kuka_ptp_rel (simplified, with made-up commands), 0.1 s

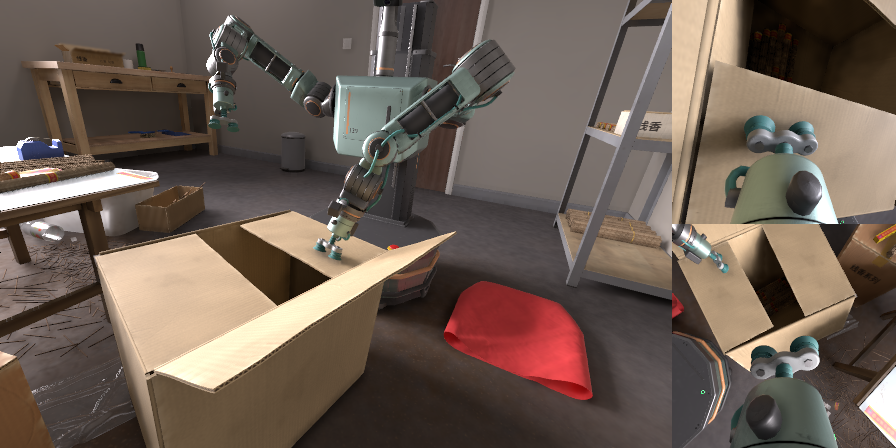R joints 145 47 39 115 38 -18 97, 550 -245 656, 39 36 -85, 85 -49 18, 40. L joints 107 21 42 96 25 1 152, 604 118 406, 30 -29 -91, -25 -94 22, 40. Torso joints 235. Camera 1178 449 751, -82 -44 -37, -49 87 5

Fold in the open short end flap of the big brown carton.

L: PTP_REL {A1 -0.12, A2 -0.14, A3 0.03, A4 -0.21, A5 0.00, A6 -0.05, A7 0.02}
